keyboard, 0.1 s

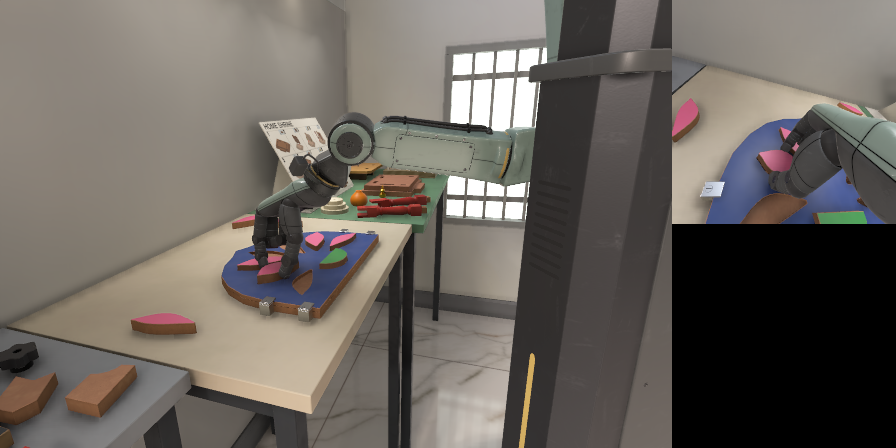R -120 263 649, -17 96 -20, -75 0 66, 22, tips 20 27 149, 20 82 150, 8 54 76, -13 52 67. Base. Camera 302, -1 28 96, 100 4 0

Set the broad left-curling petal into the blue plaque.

> x15 thumb 0 -6 1 index 0 4 1
